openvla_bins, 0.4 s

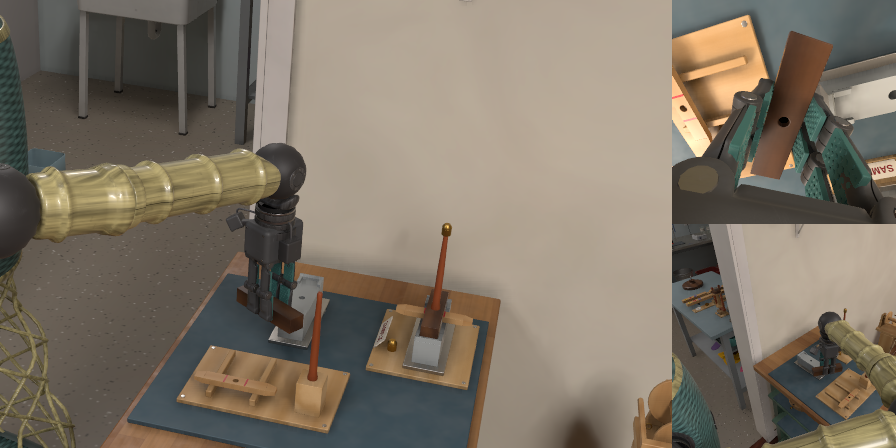R -108 126 1669, -8 90 43, 70 -26 67, 29. Camera 959, 8 -90 -43

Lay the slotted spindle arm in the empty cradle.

140 114 150 124 181 153 43
